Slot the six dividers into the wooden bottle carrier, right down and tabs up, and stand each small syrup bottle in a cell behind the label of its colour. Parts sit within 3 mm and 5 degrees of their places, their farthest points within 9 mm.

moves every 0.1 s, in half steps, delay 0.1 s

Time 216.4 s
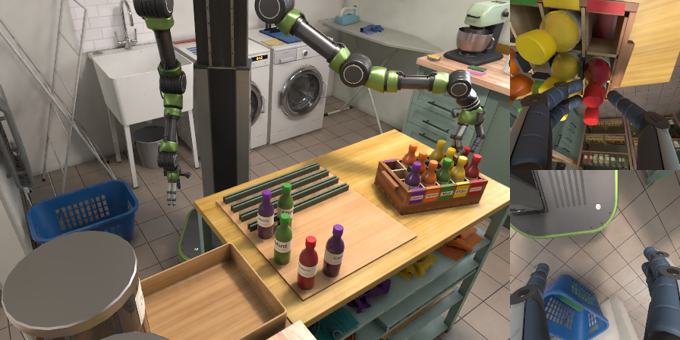C534 R413793620500600491494491401126t500425646i512574647m488574647e417663654 L696677543500595468597508523033t500526645i512475647m488475647e599623589

L488442494
L462426472500502498500
L432430450500504498500t500502500i500498500m500498500
L406448428
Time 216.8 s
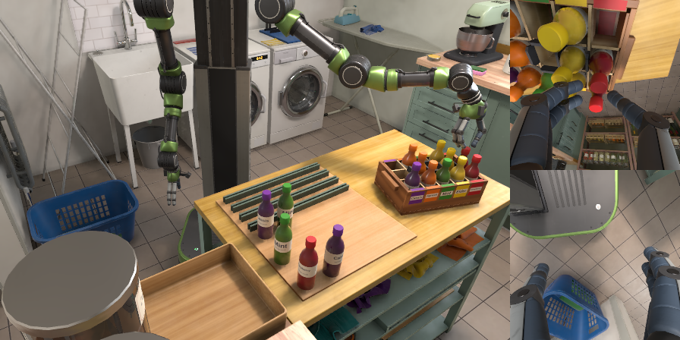C534 R413793620500600491494491401126t500425646i512574647m488574647e417663654 L694670541500595468597507522034t500526645i512475647m488475647e598624589

L392464418500506500500
L384478410500506500500
L382488410500508500500
L382492408498508500500
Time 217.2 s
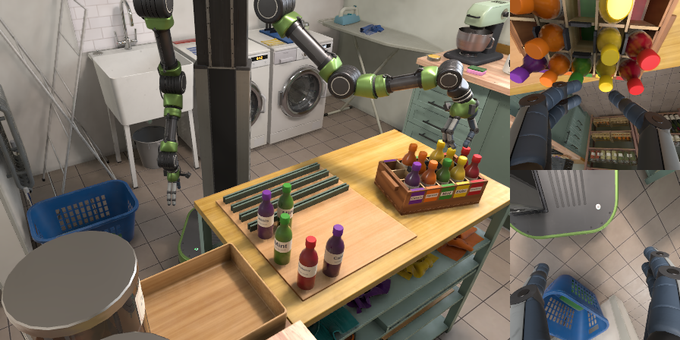C534 R413793620500600491494491401126t500425646i512574647m488574647e417663654 L678664528500595468598506519037t500528645i512474647m488474647e589633584

L382496410498508500500
L382496410498506500500
L382496410498506500500
L380498410500506500500
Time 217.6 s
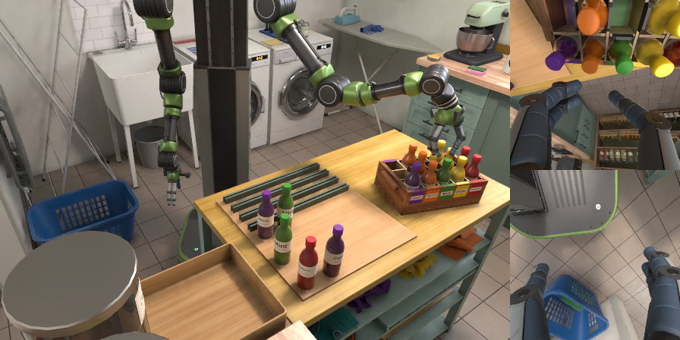C534 R413793620500600491494491401126t500425646i512574647m488574647e417663654 L660664513499595467599506516037t500528645i512473647m488474647e579639579

L380498408500508500500
L380498408500508500500
L382496408498508500500
L382498410498506500500
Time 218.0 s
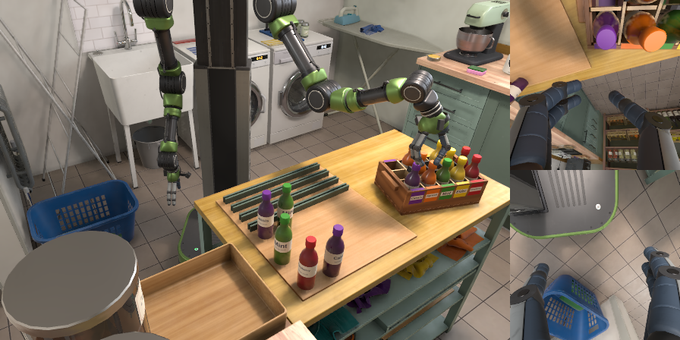C534 R413793620500600491494491401126t500425646i512574647m488574647e417663654 L641664499499595468599506512037t500528645i512473647m488474647e570642573

L382496410498506500500
L380496410498506500500
L380496408500508500500
L382496408500508500500
